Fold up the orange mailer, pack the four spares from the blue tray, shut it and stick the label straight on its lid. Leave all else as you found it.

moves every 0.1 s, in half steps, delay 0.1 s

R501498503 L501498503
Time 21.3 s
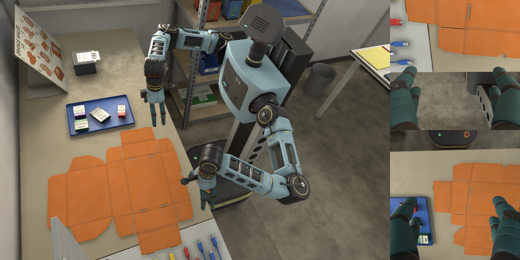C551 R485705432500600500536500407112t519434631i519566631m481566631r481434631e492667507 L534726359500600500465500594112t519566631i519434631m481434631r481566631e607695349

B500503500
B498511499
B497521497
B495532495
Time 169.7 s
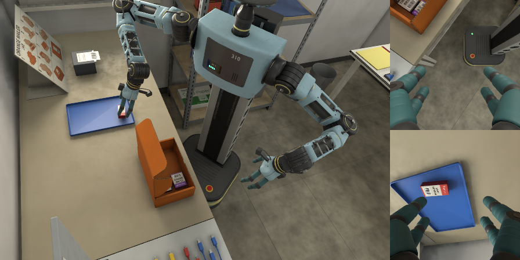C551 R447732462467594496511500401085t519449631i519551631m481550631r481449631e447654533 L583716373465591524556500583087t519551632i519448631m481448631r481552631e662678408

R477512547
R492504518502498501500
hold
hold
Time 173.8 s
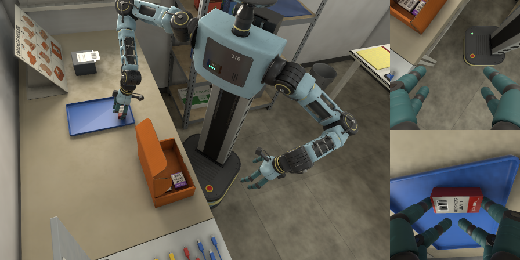C551 R437754471466594494518500402064t519463631i519543631m481513626r481487627e448655535 L583716373465591524556500583087t519551632i519448631m481448631r481552631e662678408

Rt500512499i500479498m500508503r500491503
R502480501t500511499i500481498m500508502r500492502
R502446501t500513499i500479498m500503501r500497501
R511420490500502500500t500514498i500477497m500499500r500502499
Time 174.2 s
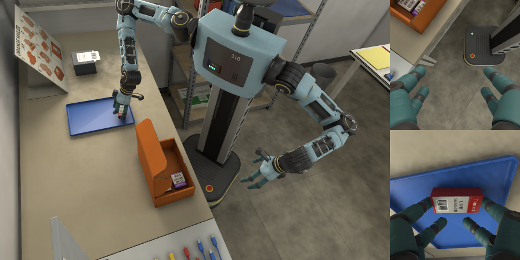C551 R437752471466594494518500402064t519462631i519543631m481521629r481478629e448655535 L583716373465591524556500583087t519551632i519448631m481448631r481552631e662678408

R523412472500506500500t500516498i500473496m500494499r500506498
R540418447500510500500t500517497i500471495m500493498r500507498
R555428426500514500500t500517498i500473496r500505499
R568438415500518500500t500516498i500474496m500499499r500501500e455518414
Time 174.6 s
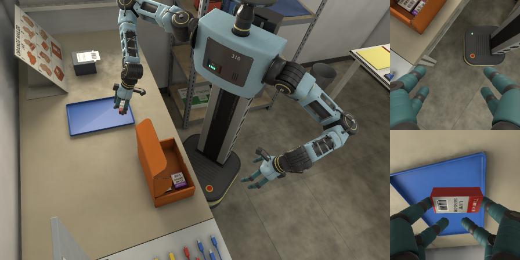C551 R441739466466594495514500401064t519462631i519542631m481516628r481483628e449653537 L584716373465591524556500583087t519551632i519448631m481448631r481552631e662678408

R580448415500520500500t500515498i500476497m500502501r500498501
R588456421t500514498i500478497m500505501r500496501
R598468432t500513499i500479498m500505502r500495501
R606476441500498500500t500512499m500504501
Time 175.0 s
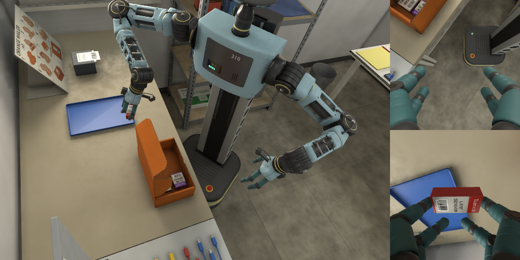C551 R454730452466594498505500400064t519462631i519543631m481518628r481482628e442656522 L583717373465591524556500583087t519551632i519448631m481448631r481552631e662678408

R615486449500494500500t500513499
R621490452500492500500t500514498i500477497m500499500r500501500e500526366
R622494453t500515498i500475497m500497499r500503499e510528360
R616496447498492499500t500516498i500474496m500496499r500504499e523526361
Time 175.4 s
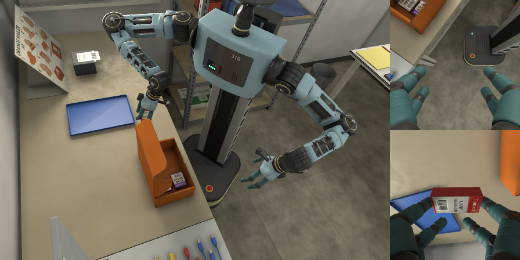C551 R472728443466594498507500400064t519462631i519543631m481520629r481480629e439660501 L583716373465591524556500583087t519551632i519448631m481448631r481552631e662678408

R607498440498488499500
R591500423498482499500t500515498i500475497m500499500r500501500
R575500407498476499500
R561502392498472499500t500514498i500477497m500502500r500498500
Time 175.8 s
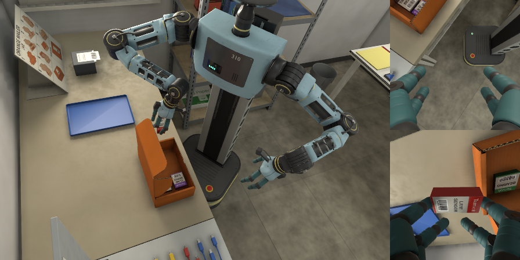C551 R491728430466594495516500401064t519462631i519543631m481517628r481482628e446665474 L584717373465591524556500583087t519551632i519448631m481448631r481552631e662678408

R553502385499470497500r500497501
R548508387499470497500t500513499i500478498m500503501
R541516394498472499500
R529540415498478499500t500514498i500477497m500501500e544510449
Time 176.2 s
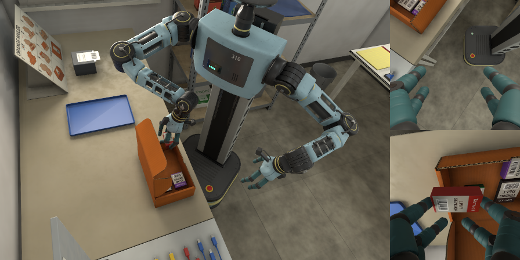C551 R499729412467594490531501405064t519462631i519543631m481519629r481480629e455666460 L584717373465591524556500583087t519551632i519448631m481448631r481552631e662678408

R514572444t500515498m500499500r500501500e534522469
R504596470
R497608489
R496598500
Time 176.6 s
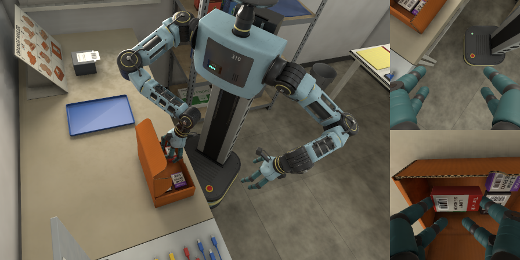C551 R501743404468594489536501407064t519462631i519543631m481519629r481481629e461671456 L584717373465591524556500583087t519551632i519448631m481448631r481552631e662678408

R496580502
R495554504497498501500
R498530503
Rt500507500i500488500
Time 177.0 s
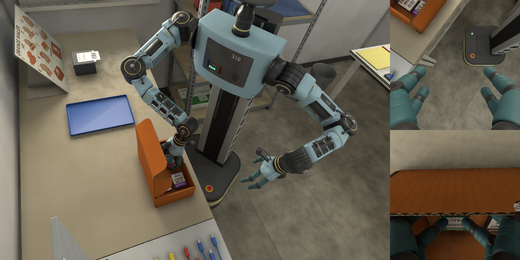C551 R501753404468594488537501407064t519462631i519543631m481518629r481481629e463675456 L584717373465591524556500583087t519551632i519448631m481448631r481552631e662678408

Rt500501500i500501500
Rt500498500i500502500m500502500r500498500
Rt500496500i500504500m500505500r500495500
Rt500490500i500510500m500518502r500482502
